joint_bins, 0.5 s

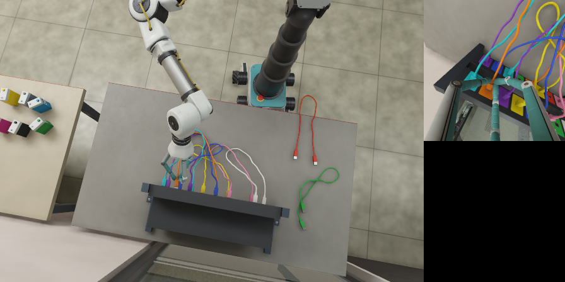R joints 39 66 -55 104 41 -59 -38, 650 -458 177, 56 -10 -82, 16 99 -2, 5, tips 0 -15 200, 6 1 198, -2 5 197. Torso joints 542. Base. Camera 713 -331 1218, -20 -1 -98, -3 100 0

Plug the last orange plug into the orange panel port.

121 136 129 140 124 129 137 2 128 128 128 128 128 128 128 125 127 128 128 128 128
